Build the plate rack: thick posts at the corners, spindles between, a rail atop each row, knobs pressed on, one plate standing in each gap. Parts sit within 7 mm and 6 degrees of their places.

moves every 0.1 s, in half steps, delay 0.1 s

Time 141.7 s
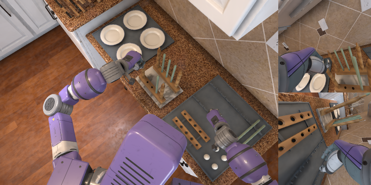C570 R596750303556579524442517580022t515528625i523565625m506566625r490541566e609682208 L493705357522597513458522412000t535435602i521458563m505460564r490462559e406693304

R599518460470508526500 L549492468501494509500
R599520457470506526500 L547498467502494510500
R596520459471506528500 L547502467502494510500
R595526465471508528500 L547504467502494510500
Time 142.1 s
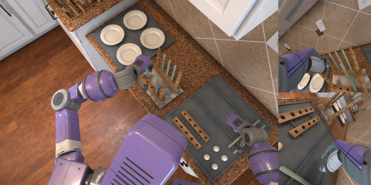C570 R617754293541591503443523579022t515528625i523565625m506566625r490541566e609680205 L503703351515598516461520410000t535435602i521458563m505460564r490462559e417690308

R588532475471506525500 L547504469501494509500
R563542492476504522500 L537504476500494507500
R541548506480504517500e492540582 L528502480501496504500
R517532507489504508500 L513502491
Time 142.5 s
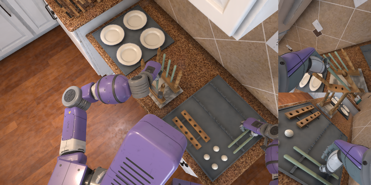C570 R634761287522596483441527576022t515528625i523565625m506566625r490541566e609687217 L512704344508598517464519409000t535435602i521458563m505460564r490462559e428689311

L503500498501500502500
L499500498
hold
hold
